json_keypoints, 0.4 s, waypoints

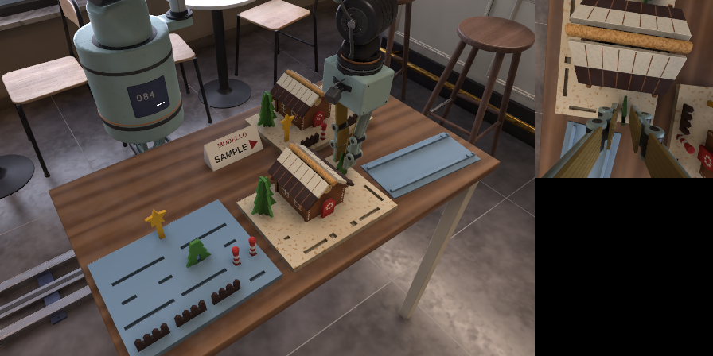R 788 238 78, 0 1 -100, -100 0 0, 22. Base. Camera 1289 -323 723, -59 40 -70, 57 82 -1
{"arm": {"points": [788.4, 236.8, 198.2, 809.3, 238.1, 78.2, 767.3, 237.9, 78.2]}, "base": [0.0, 0.0, 0.000]}

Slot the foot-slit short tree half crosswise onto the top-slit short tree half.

{"arm": {"points": [789.4, 216.6, 289.6, 810.3, 218.0, 169.6, 768.3, 217.9, 169.7]}}
